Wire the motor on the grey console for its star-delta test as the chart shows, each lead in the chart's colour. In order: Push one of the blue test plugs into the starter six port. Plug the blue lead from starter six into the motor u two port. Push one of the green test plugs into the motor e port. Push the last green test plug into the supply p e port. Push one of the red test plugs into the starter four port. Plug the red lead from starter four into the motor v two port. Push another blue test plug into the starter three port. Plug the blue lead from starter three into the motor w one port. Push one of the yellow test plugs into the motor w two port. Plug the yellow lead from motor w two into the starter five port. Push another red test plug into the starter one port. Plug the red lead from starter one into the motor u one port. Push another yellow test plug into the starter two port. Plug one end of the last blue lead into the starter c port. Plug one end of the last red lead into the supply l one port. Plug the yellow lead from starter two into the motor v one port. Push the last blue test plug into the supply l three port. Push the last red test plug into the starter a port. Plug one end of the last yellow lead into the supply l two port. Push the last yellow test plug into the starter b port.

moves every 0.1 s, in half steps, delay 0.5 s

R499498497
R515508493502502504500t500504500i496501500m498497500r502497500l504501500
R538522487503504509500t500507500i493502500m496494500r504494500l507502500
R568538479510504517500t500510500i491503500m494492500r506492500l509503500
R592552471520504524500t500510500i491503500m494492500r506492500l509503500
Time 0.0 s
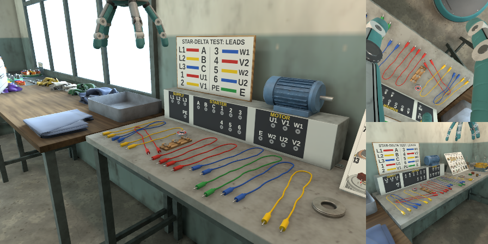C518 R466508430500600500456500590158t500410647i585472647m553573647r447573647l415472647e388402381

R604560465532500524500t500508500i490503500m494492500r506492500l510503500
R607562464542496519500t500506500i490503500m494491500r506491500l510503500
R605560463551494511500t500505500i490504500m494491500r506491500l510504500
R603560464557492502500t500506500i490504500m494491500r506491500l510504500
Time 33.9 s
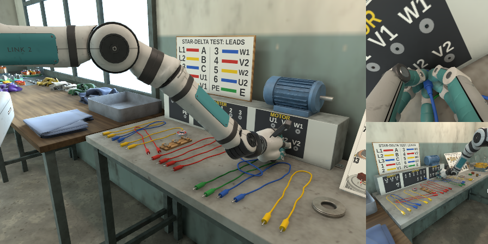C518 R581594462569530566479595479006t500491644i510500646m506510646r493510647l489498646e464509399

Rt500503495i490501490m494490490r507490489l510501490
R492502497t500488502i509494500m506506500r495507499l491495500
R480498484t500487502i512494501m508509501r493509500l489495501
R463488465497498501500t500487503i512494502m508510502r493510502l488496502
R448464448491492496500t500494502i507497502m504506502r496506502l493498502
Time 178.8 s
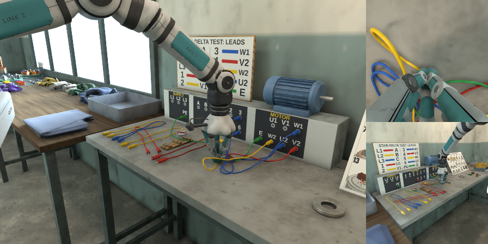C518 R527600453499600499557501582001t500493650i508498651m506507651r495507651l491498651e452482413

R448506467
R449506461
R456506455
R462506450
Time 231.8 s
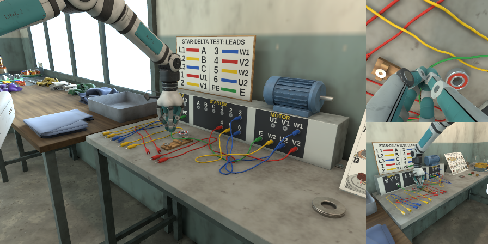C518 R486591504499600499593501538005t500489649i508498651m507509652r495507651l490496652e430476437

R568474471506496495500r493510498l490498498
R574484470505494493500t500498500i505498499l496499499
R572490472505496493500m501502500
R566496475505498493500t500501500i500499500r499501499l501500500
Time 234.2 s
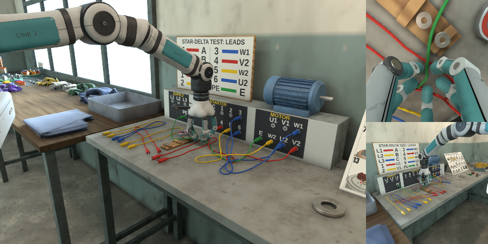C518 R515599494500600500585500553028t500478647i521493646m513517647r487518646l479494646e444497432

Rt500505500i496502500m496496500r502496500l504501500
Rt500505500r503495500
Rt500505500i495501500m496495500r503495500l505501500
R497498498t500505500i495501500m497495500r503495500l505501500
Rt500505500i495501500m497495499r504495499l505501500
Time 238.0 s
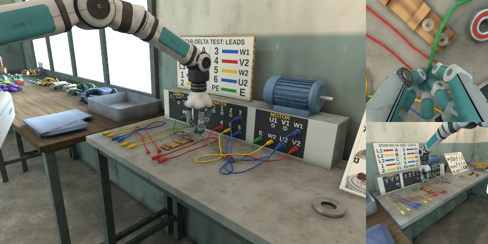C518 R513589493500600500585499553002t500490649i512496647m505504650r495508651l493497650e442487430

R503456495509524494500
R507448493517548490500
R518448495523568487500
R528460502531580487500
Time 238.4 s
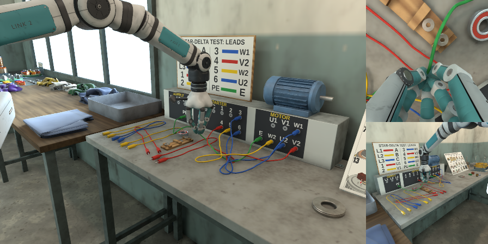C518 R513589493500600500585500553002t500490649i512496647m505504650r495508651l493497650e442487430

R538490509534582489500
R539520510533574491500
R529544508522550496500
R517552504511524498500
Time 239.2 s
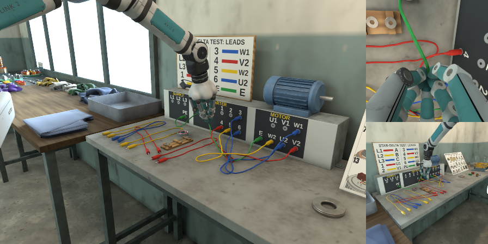C518 R523579495522595521596484475002t500490648i512496647m505504650r495508651l493497650e439471424

R498512499
R498504499
hold
R499498497502502501500
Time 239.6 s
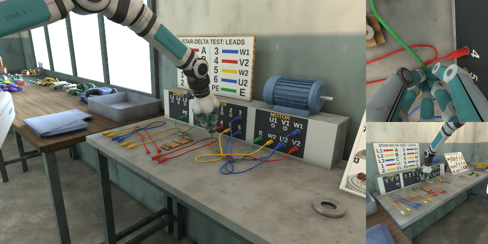C518 R525591496525594523592484464002t500490648i512496647m505504650r495508651l493497650e442479426

hold
R499496497500500500500
hold
R499498497
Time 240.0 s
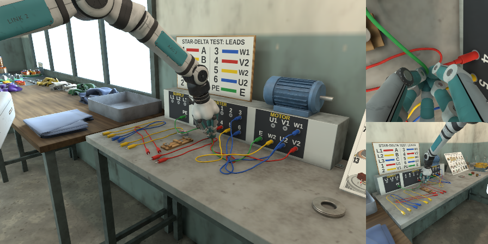C518 R526595496525594523592484465002t500490648i512496647m505504650r495508651l493497650e443481427

R501500491
R506504485
R509506480
R510508478
R508506481
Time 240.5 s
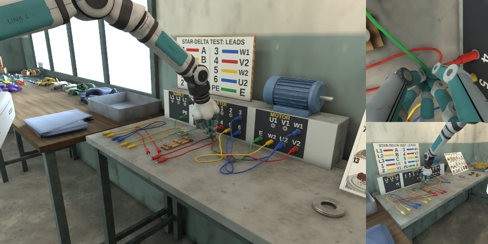C518 R526595496525594523592485464002t500490648i512496647m505504650r495508651l493497650e443481427

R506506485
R505502489
R502500494
hold
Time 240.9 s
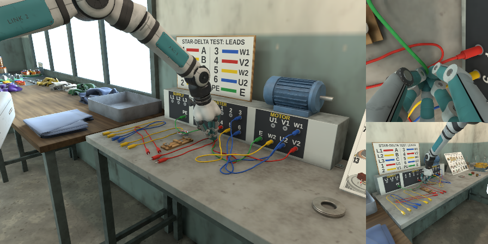C518 R527596494525594523592485464002t500490648i512496647m505504650r495508651l493497650e444482426

hold
Rt500513493m488487490
Rt500506495i493502495m494494494r506491493l508503494
Rt500492498i506498498m504509498r496505496l492498497
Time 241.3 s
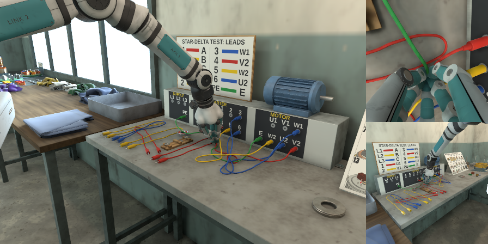C518 R529598491525594524592485464002t500490648i512496647m505504650r495508651l493497650e445482425

Rt500482499i514495500m511518497r489514496l481494498
Rt500482499i515495501m512520497r488516496l480493498
Rt500487499m512519497l485495499
Rt500496499i505498500m511514498r495506499
Rm509510499r498502500
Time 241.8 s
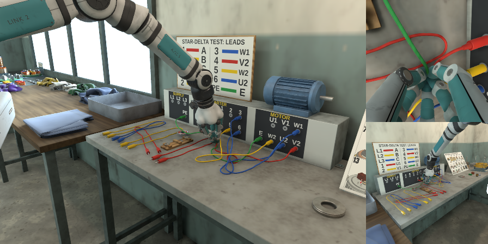C518 R529598491525594524592485464003t500489648i513496646m506504650r495508651l492497649e445482425

Rt500501501m508507501
Rm506504502
Rm505502502
Rm504500503
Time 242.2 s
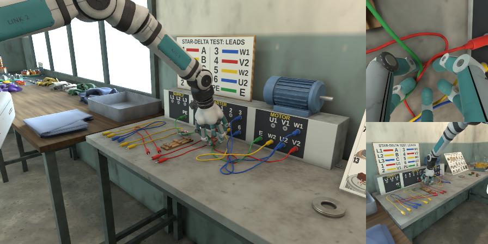C518 R529598491525594523592485464040t500470646i527491647m514522644r484523646l474491646e445482425

Rm503498503
Rm502497503
Rm501496502
Rm501496501
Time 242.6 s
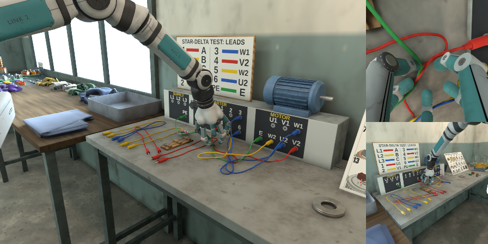C518 R529598491525594523592485464046t500471647i528491646m519529644r483523646l472491646e445482425

hold
Rm501497500
hold
hold
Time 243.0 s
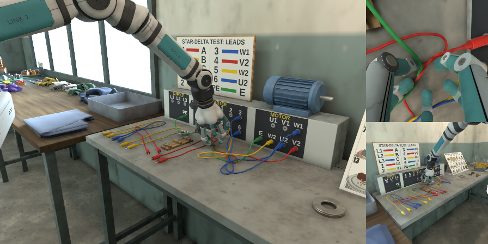C518 R529598491525594523592485464045t500471647i528491646m519527647r483523646l472491646e445482425

Rm502498500
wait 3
R493474493t500505499i497501500m498496499r501498500l503501500
R486450485500498500500t500506499i496502500m497495499r502497500l504502500
R475424476498492499500t500506500m497496500
R463416465494484498500t500503500i496502500r502497500l504502500
R445424453487468498500t500501500i499500500m499500500r501500500l501500500
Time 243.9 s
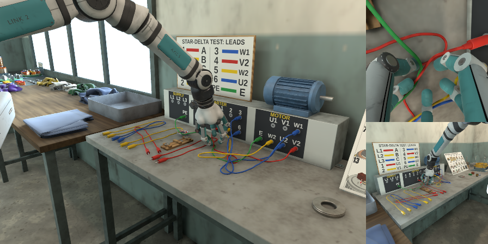C518 R529598491525594523592485464042t500471647i528491646m517523647r483523646l472491646e445482425

R429444441479450498500t500504498i494502498m496496497r503496498l506502498
R419464435474436499500t500501500i499500500m499500500r500500501l501500500
R414480431472430502500m500499500r499500500
R412494430472426505500t500502499i497501499m498497499r502497499l503501499
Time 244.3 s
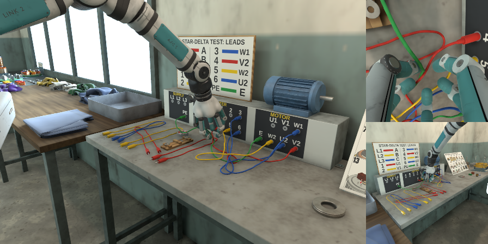C518 R526589488525594524593484466034t500476647i525492646m514519646r484521646l475492646e442473422

R412504430475426507500t500499501i500500501m501501501r501499501l500500501
R418520436478436511500r501499501
R425534444479448513500t500498501
R443536456484462513500
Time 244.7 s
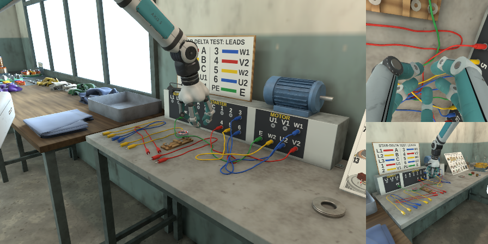C518 R511576477520596518598480502027t500479646i521493646m512517645r486519645l479494646e433455415

R463528470490478510500
R482516483495492507500
hold
R498500496500500500500
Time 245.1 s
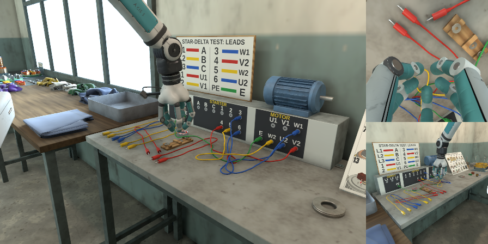C518 R492577462508599508583489554028t500478647i521493647m513517646r487518647l479493646e426447411

hold
R498498499
hold
hold
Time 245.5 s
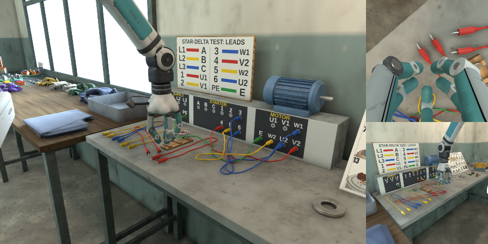C518 R483583455500600500571500570029t500478647i521493647m513518647r487518647l479493647e426448411

R496518495500504500500
R491540492500506500500
R491552489500508500500
R492554490500508500500
R493544493500506500500
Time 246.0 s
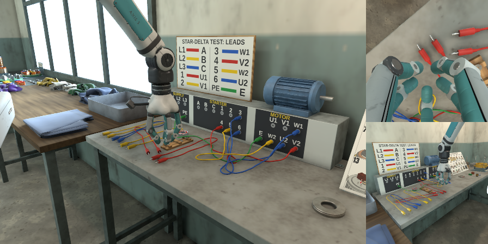C518 R483584455500600500571500570029t500478647i521493647m513518647r487518647l479493647e426448411

R495530497
R498522499
R499520497
R499512497
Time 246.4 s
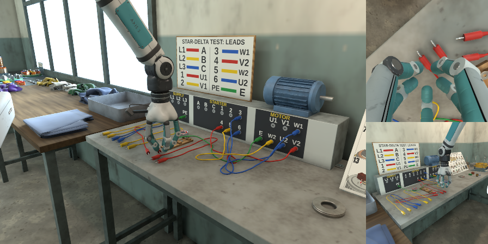C518 R482591454500600500574500567029t500478647i521493647m513518647r487518647l479493647e429451413

hold
hold
Ri502499500
Ri501500500m499499500r501499500l501500500
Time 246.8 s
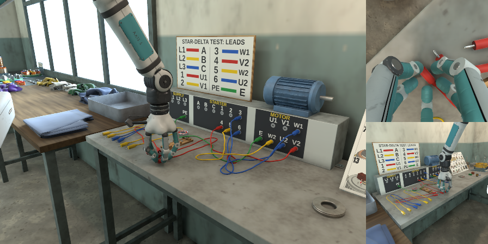C518 R481599453500600500576500565029t500478647i521493647m513518647r487518647l479493647e432455416

R499496497t500504500i496501500m497496500r503496500l505501500
R499490497t500505500l505502500
R499484497t500499500m496495500r503495500l506502500
R498484496t500498500i495502500m500500499r500500499l506502499
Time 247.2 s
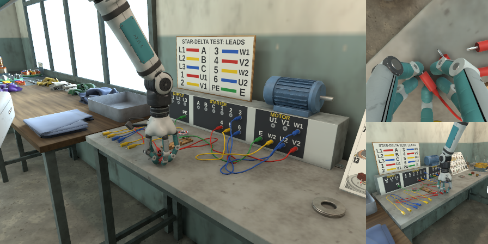C518 R481601453500600500576500565029t500478646i520493647m513518647r487518647l479493647e433456416

R498488496i495502500l506502500
Ri495502500l506502500
R500496500i495502500l505502500
Rt500502499i497501498m498498499r502498499l503501498
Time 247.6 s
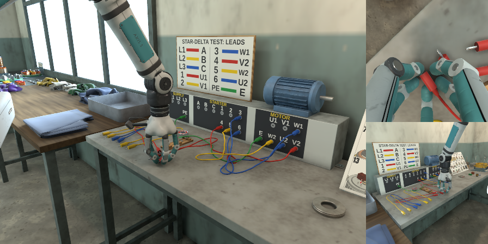C518 R481600453500600500576500565024t500480647i518494647m512516647r488516647l482494647e432456416

Rt500503499i496501498m497497499r503497499l504501497
Ri497500497
hold
hold
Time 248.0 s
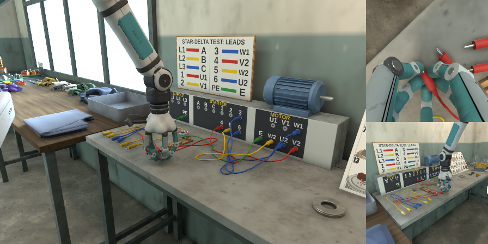C518 R481598453500600500576500565025t500479647i514496647m512516647r488516647l487496648e432454415

R506496502t500502499i495501497m497497498r503497498l505501497
R512496508t500506497i489503494m493492495r506492495l511503493
R513496509t500511494i483505489m489487490r510487490l518505488
R512496508t500511494i481505488m488486489r511487490l519505487
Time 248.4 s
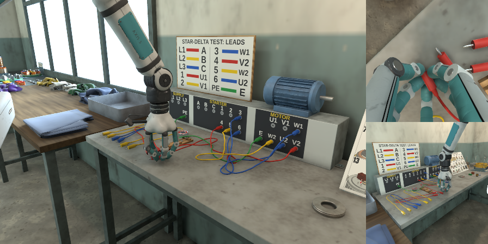C518 R481598453500600500576500565022t500481646i513496647m512515647r489515646l488497647e432454415

R507496505m489488490
Rt500504498i480504488m494490494r506492495l520506487
Ri479504487m496491495r504492496
Rm496491495
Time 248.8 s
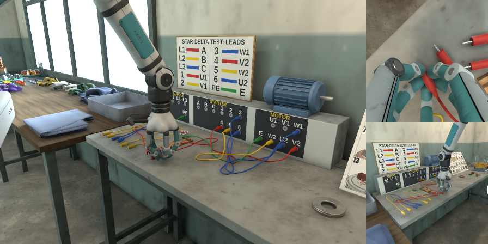C518 R482598454500600500576500565019t500482646i513497646m511514646r490513646l489497646e432455416

Rt500506497i478504486m495490494r505492495l522505485
Rt500513491i469507476m490482486r511484486l531508474
Rt500516489i466508471m487479482r513481482l534510469
Ri465508470
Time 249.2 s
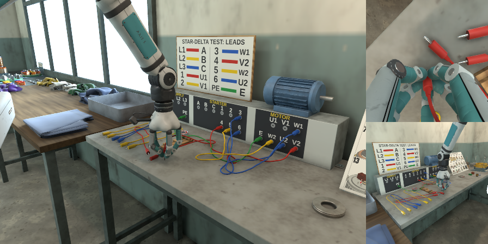C518 R484597456500600500576500565008t500487643i512498646m506510643r494509642l490497646e432456416

Ri466507471m487480482r511481484l533509471
R501484498
R503464499
R503454502i465507471
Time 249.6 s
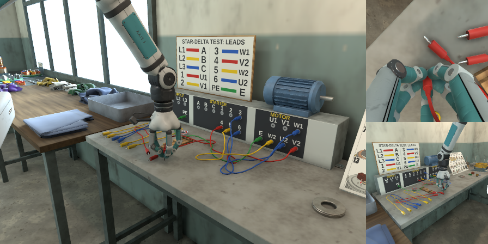C518 R484597456500600500576500565007t500487643i512497646m507509643r494509643l490497646e432456416

R505454503
R503466502
hold
Rm488480482r510482485l533510470
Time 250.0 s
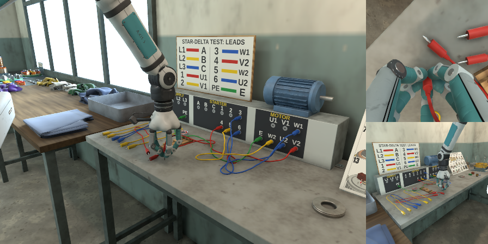C518 R484596456500600500576500565007t500487643i512497645m507509643r494508642l490497645e432455416

hold
hold
R505482503503492495500t500516489i465506470m489480483r510482486
R512460511507482490500
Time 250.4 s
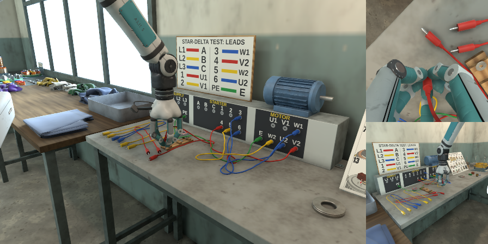C518 R485588457500600500576500565007t500487643i512497645m507509643r494508642l490497645e429451414

R518446520512462479500
R522442525515440467500
R526448530515428457500m489480484r509482486l534509469
R531460533511422452500
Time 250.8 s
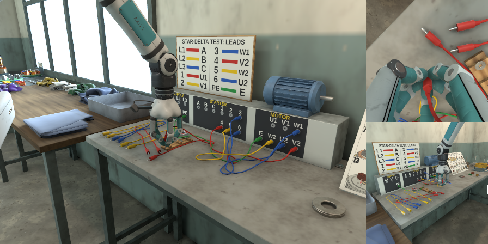C518 R485587457500600500575500566007t500487643i512497645m507509643r494508642l490497645e429451414

R529474532506430456500
R524486526500442461500i464506469m490480484r508483487
R521490522499450463500
R521494522497450462500
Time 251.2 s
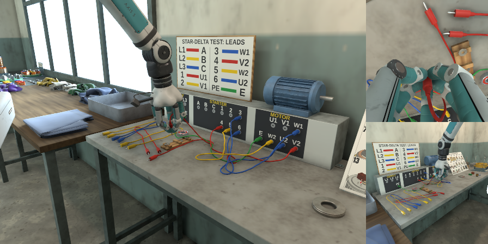C518 R490576463518598513546480586007t500487643i512497645m507508643r494508642l490497645e423445410

R523496523492450458500m490481485l534510468
R522500525492448456500
R522502525490450454500
R523506523489454456500i464505468r507483488l535510467
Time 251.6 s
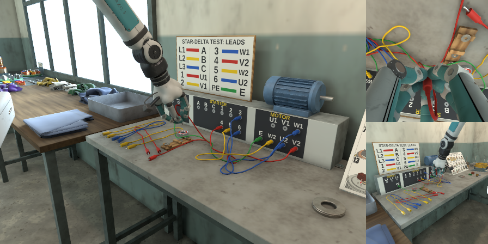C518 R497571470537588529491472596007t500487643i512497645m507508643r494508642l490497645e419441408

R523506523488456453500
R525508527485454444500
R530510530479450435500
R534512535476452428500m491481486r507484489
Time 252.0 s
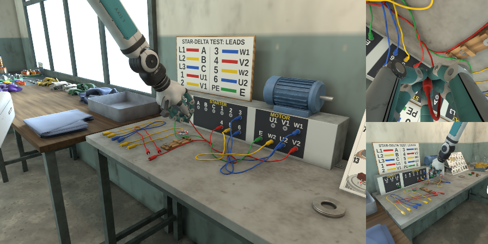C518 R502571476550576542449487585007t500487643i512497645m507508643r494508642l490497645e421443409

R536512539475456423500
R537516542476460418500
R542518545478466415500
R548520550480474416500i463506467m492481486r506484489l535510466
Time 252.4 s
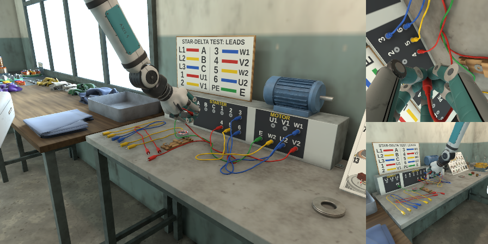C518 R508572483560560554424521561007t500487643i512497645m507508643r494508642l490497645e426449413

R553522553485482422500
R548520550493490449500
R539516539499496480500t501517489r505484490l536509466
R521504522
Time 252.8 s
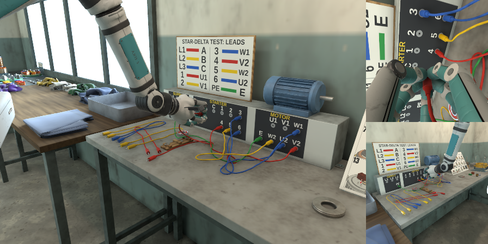C518 R517575493568533566438573528007t500487643i512497645m507509643r494508642l490497645e435462420

hold
hold
Rt501517488i463505466m493481487r505485490l536510465
hold
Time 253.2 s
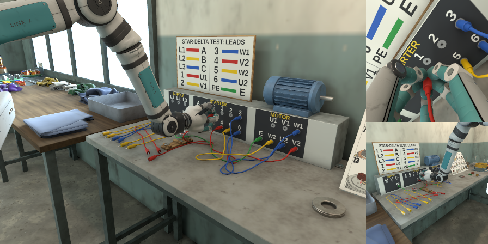C518 R528579505569507572475596515007t500488643i512497645m507509643r494508642l490497645e444485427

R504498501
R508498503i462505466r504485491
R508498506
R507496505
R505498503
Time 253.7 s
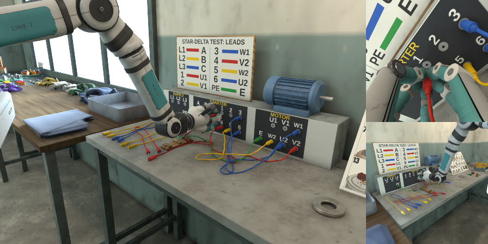C518 R530580507569506572476596515007t500488643i512497645m507509643r494508643l490497645e445488428

R507498505t501517489i462505465m494482488r503485492l537509464
R507498505
R507498505
R507496505
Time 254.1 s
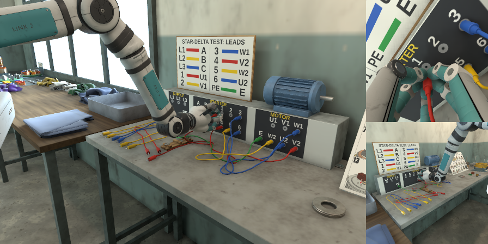C518 R531580508569506572476596515007t500488643i512497645m507509643r494508643l490497645e445490428

R507496505
R508496506
R510496507
R508496506
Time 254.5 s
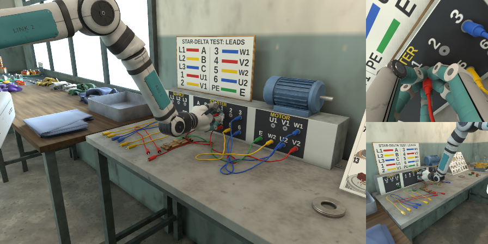C518 R533580509569507572475596515007t500488643i512497645m507509643r494508643l490497645e446491428

R510496507
R512496511t501517488i462505464m495482488r502486492l537509463
R514496512
R513496509
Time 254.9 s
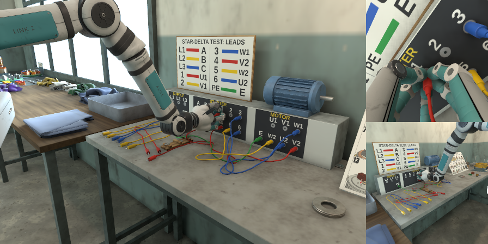C518 R534580511569507572475596515007t500488643i512497645m507509643r493508643l490497645e446492429

R515496513t500516489i468510474m484479479r515480479l531510473
R519496515
R501500498
R501500498
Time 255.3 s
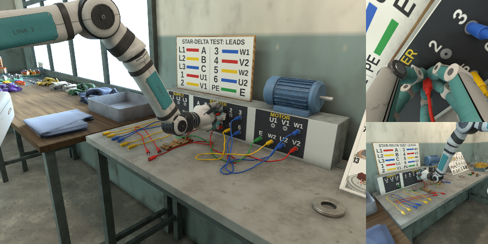C518 R535580512569507572475596515007t500488643i512497645m507509643r493508643l490497645e446493429

hold
hold
hold
hold
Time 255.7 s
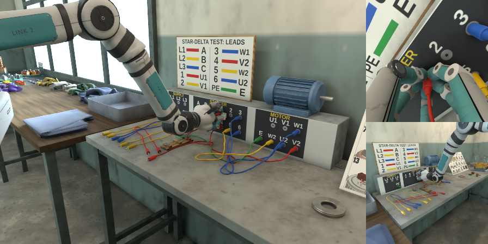C518 R535580512569506572476596515006t500488642i512497645m506509643r494508642l490498645e446494429

R499498497t500511493i478506484m489485487r510486488l522507484
R498498496t500503499i494502497m497496498r503496498l506502497
Rt500499500i500499500m500501500r500501500l499500500
R496496492
R482492480t500499499i500500499m500500499r500500499l500500499
